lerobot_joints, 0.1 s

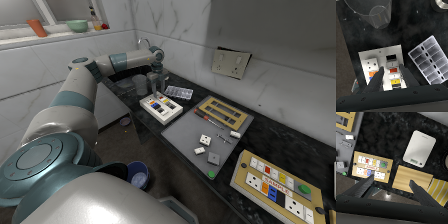R joints 107 70 -80 123 -70 108 -123, 440 -382 1090, 0 0 -100, 0 -100 0, 128. L joints 88 60 -86 90 -91 92 -74, 627 451 923, 0 0 -100, 97 -25 0, 57. Torso joints 662. Base. Camera 123 45 1390, 59 39 -71, 55 -84 0
{"right_j1.pos": 106.7, "right_j2.pos": 69.9, "right_j3.pos": -79.6, "right_j4.pos": 123.2, "right_j5.pos": -70.2, "right_j6.pos": 108.3, "right_j7.pos": -123.0, "right_grip.pos": 100, "left_j1.pos": 87.7, "left_j2.pos": 59.5, "left_j3.pos": -85.5, "left_j4.pos": 90.0, "left_j5.pos": -91.4, "left_j6.pos": 92.2, "left_j7.pos": -74.1, "left_grip.pos": 45, "t1.pos": 662.3, "forward.pos": 0.0, "left.pos": 0.0, "turn_left.pos": 0.0}

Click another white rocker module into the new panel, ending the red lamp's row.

{"right_j1.pos": 106.9, "right_j2.pos": 69.8, "right_j3.pos": -79.5, "right_j4.pos": 123.0, "right_j5.pos": -70.0, "right_j6.pos": 108.5, "right_j7.pos": -123.0, "right_grip.pos": 100, "left_j1.pos": 89.3, "left_j2.pos": 59.0, "left_j3.pos": -86.7, "left_j4.pos": 99.9, "left_j5.pos": -89.6, "left_j6.pos": 92.7, "left_j7.pos": -67.5, "left_grip.pos": 45, "t1.pos": 660.2, "forward.pos": -0.1, "left.pos": 0.0, "turn_left.pos": 0.0}
